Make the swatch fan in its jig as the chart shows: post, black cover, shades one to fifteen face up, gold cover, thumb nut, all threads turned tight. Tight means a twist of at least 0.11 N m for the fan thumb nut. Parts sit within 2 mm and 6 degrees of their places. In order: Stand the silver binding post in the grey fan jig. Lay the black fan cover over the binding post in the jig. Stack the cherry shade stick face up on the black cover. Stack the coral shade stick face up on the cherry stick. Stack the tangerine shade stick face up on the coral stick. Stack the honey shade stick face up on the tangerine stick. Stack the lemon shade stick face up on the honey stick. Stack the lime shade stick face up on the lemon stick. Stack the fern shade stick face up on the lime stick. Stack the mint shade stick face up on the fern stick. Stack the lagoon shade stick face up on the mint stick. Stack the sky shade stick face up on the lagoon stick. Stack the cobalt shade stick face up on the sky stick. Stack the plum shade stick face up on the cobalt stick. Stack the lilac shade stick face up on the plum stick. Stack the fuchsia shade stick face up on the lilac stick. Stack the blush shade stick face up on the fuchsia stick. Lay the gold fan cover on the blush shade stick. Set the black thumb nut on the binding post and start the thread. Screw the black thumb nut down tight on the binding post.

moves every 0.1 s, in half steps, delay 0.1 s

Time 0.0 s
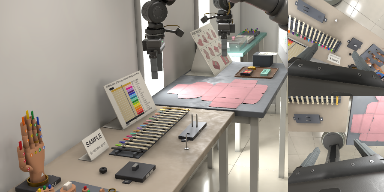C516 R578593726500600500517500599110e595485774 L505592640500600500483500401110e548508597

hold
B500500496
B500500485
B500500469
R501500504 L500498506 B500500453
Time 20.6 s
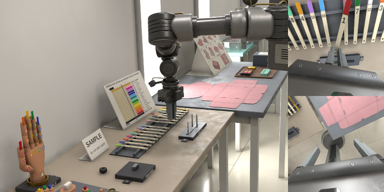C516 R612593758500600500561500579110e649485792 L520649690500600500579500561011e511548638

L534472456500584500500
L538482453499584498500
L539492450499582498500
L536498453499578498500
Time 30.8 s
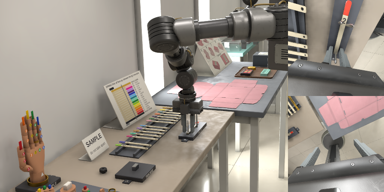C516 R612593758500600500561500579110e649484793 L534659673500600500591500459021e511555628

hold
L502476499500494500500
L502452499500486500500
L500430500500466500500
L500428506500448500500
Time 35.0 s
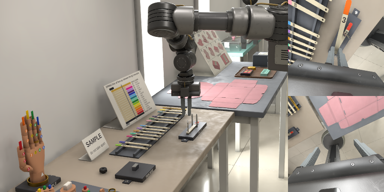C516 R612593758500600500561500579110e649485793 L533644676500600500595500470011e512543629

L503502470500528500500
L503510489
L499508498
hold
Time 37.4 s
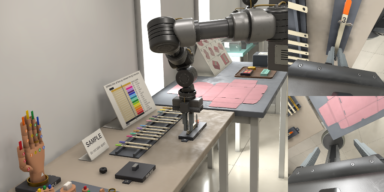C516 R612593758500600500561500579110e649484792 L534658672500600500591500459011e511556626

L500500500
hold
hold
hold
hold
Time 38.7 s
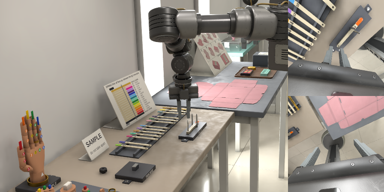C516 R613593758500600500561500579110e649484792 L527644673500600500599500513021e512546621

L432512502498420501500
L435522501498420501500
L442534501500422500500
L446542502501422502500
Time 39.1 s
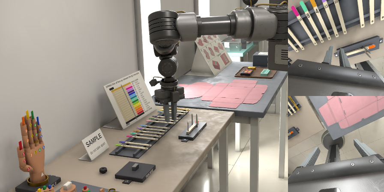C516 R613593758500600500561500579110e649484792 L514648673501600499577500564021e512550620

L454546502501428502500e499528509
L466546500501436502500e499524511
L481540500500460500500e499526511
L494530500500482500500e500520506
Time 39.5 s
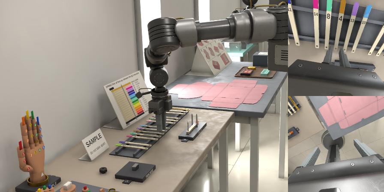C516 R612593758500600500561500579110e650484792 L506657673501600500543500590021e512555622

L500518500
L500506500501500502500
hold
hold
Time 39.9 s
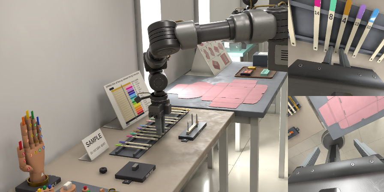C516 R612593758500600500561500579110e650485792 L506660673500600500541500591021e512557623

hold
L500500500500500500479
hold
hold
hold
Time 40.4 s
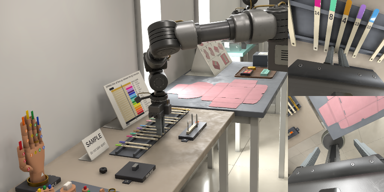C516 R612593758500600500561500579110e650485792 L506660673500600500541500591012e512557623

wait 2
L503492501500504500500
L503476501500510500500
L508462500500530500500
L520454498500556500500
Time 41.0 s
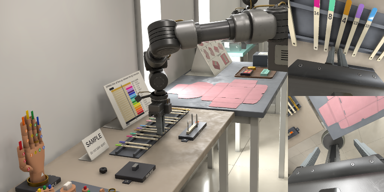C516 R612593758500600500561500579110e650485792 L506657673500600500546500589011e512554622

L533454498500574500500
L542456500500580500500
L547462498499582498500
L552468499499582498500e501472504
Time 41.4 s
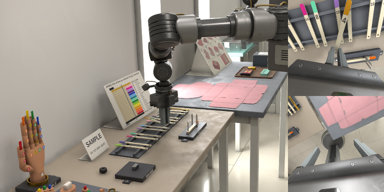C516 R612593758500600500561500579110e650485792 L513648673500600500583500555011e512549620

L556478497499584498500e500474508
L558486499500582500500
L560496496500580500500
L556498499500578500500
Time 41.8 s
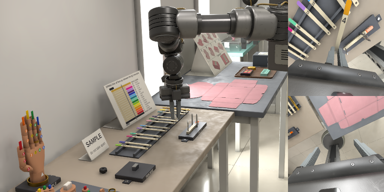C516 R612593758500600500561500579110e649485792 L524644673500600500600500501011e512545622

L548502500499564498500
L534500500499546498500
L518504498500526500500
L508508500
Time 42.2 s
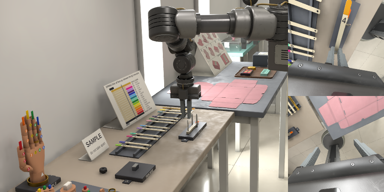C516 R612593758500600500561500579110e649485792 L533644672500600500592500461011e512546624

L502510499
L500506500
hold
hold
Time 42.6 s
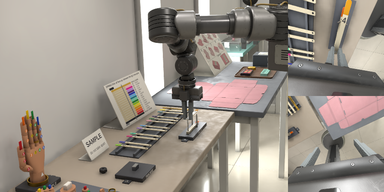C516 R612593758500600500561500579110e649485792 L533646672500600500591500459011e512547624

hold
L501502502
L501506502
L501508502
L500510500
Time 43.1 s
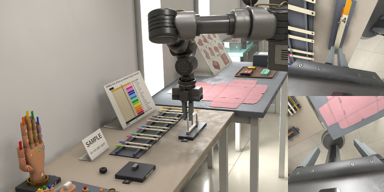C516 R612593758500600500561500579110e649485792 L534647673500600500591500459011e511548625

hold
hold
hold
L502510499
L502524499
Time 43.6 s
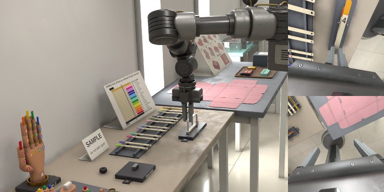C516 R612593758500600500561500579110e649485792 L533648673500600500591500459011e511549625

L500538500
L500544500
L500538500e497520505
L500524500500500500510
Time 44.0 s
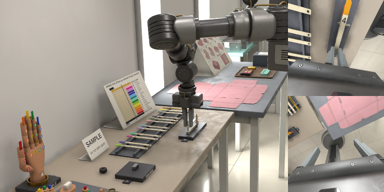C516 R612593758500600500561500579110e649484792 L534655672500600499591500459011e511554627

L500510500
hold
hold
L500500500
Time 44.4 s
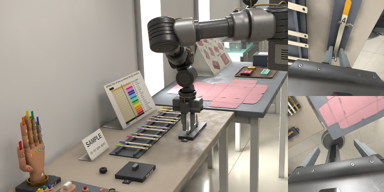C516 R612593758500600500561500579110e649484792 L534658672500600499591500459021e511555627

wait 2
L500478500500494500500
L500456500500484500500
L500438500500464500500
L502436506500448500500
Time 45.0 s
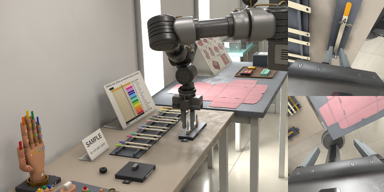C516 R612593758500600500561500579110e649484792 L533652673500600500594500466021e511550625

L502456535500444500500
L503480570500446500500
L504496601500442500500e501494604
L503498618500436500500e507496617
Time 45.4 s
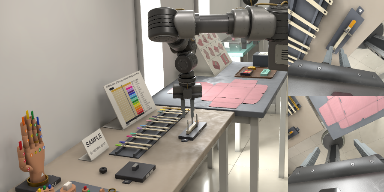C516 R613593758500600500561500579110e649484792 L534644681500600500600500504021e511546636

L503498623500432500500e512502613
L504502620500432500500e516510606
L505512616500432500500e524522606
L505524616500432500500e531526606
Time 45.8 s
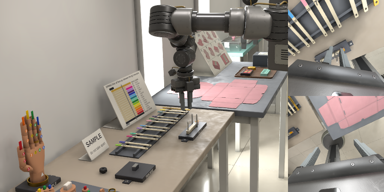C516 R613593758500600500561500579110e649484792 L535645706500600500587500549021e515548659

L504534614501432502500e535540600
L504538614501434502500e542544594
L504546599501442502500e544550587
L503546585503452501500e542544575
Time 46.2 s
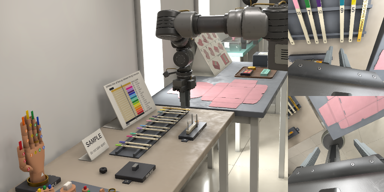C516 R612593758500600500561500579110e649485792 L535652729500600499556500583021e523557679

L501542550503472501500
L498536520
L496520501
hold
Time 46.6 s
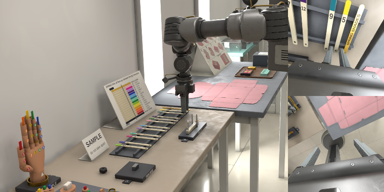C516 R613593758500600500561500579110e650485792 L536660738500600500541500591021e527562685

L500500500
hold
hold
L500500500500500500479
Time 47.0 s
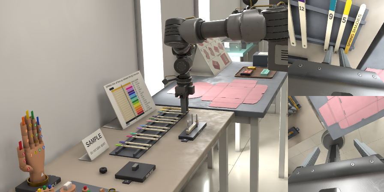C516 R612593758500600500561500579110e650485792 L536660738500600500541500591021e527562685

hold
hold
hold
hold
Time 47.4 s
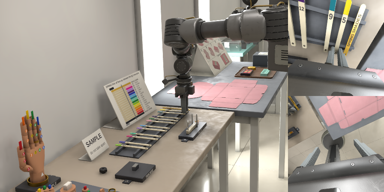C516 R612593758500600500561500579110e650485792 L535660738500600500541500591011e527562685

hold
L501490496
L500470492500502500500
L499454469500520500500
L497448430500550500500
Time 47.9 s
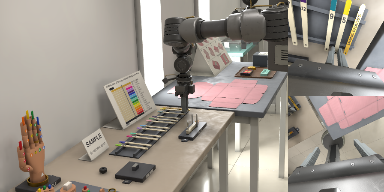C516 R612593758500600500561500579110e650485792 L536656737500600500543500590011e525558682

L496450394500574500500
L496454380499584498500
L495462376497586499500
L497474375497586499500
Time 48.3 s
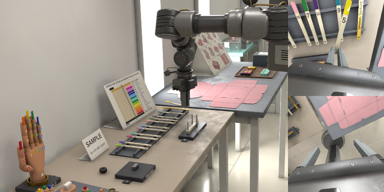C516 R612593758500600500561500579110e650485792 L535647717500600501581500559011e516549663

L496486373497588499500
L496496371497588499500e481482391
L496500373500584500500e486486387
Re496500501 L496500380500580500500e492490387
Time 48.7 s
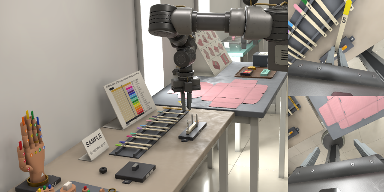C516 R612593758500600500561500579110e649484792 L534644692500600500600500502011e512544641

L498502398500568500500e499496402
L499504429497548499500
L499500463497528499500
L500508485
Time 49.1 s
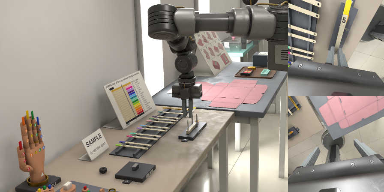C516 R612593758500600500561500579110e649485793 L533644673500600500592500462011e512544626

L501510497
L500508500
hold
hold
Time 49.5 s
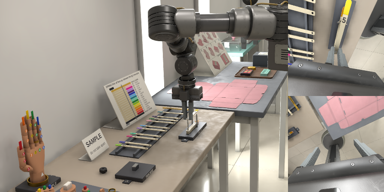C516 R612593758500600500561500579110e649485793 L533646672500600499591499459011e512545625

hold
L501502502
L501504502
L501508502
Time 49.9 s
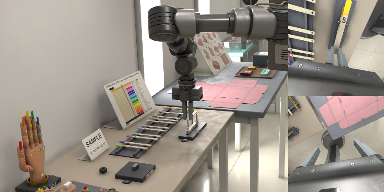C516 R612593758500600500561500579110e649485793 L534646672500600499591499459011e512546626

L500510500
hold
hold
hold
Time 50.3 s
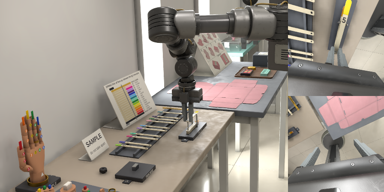C516 R612593758500600500561500579110e649485793 L533648672500600499591499459011e511546626

hold
hold
hold
L501500497
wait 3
L500510500
L500522500
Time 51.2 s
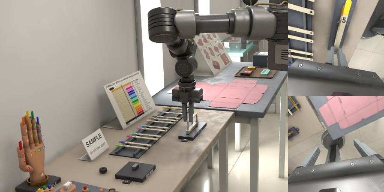C516 R612593758500600500561500579110e649485793 L534648672500600499591499459011e511547626

L500534500
L501540502
L500536500
L500524500503500501510
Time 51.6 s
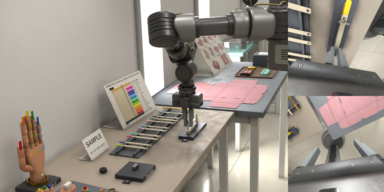C516 R612593758500600500561500579110e649485793 L534655672500600499591499459011e511552627

L500510500
hold
hold
hold
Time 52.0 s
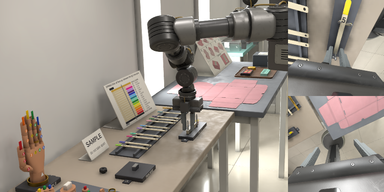C516 R612593758500600500561500579110e649485793 L534657672500600500591500459021e511554626

hold
L500480500500494500500
L502460499500486500500
L503442501500466500500
L497438497498448501500
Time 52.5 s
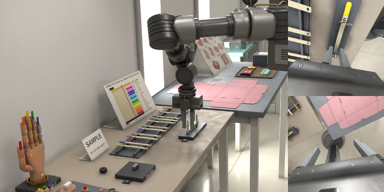C516 R612593758500600500561500579110e649485793 L534652672500600500594500465021e511549625

L470456478498438501500e505464463
L441480453500436500500
L416496432500430500500
L405500423500424500500
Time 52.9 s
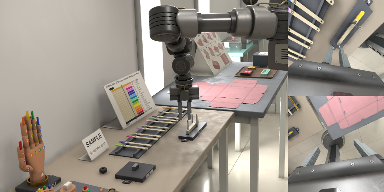C516 R613593759500600500561500579110e649484793 L526644666500600500600500508021e513545613

L402506421500420500500
L403514423500418500500
L406528427500418500500
L408542428498420501500
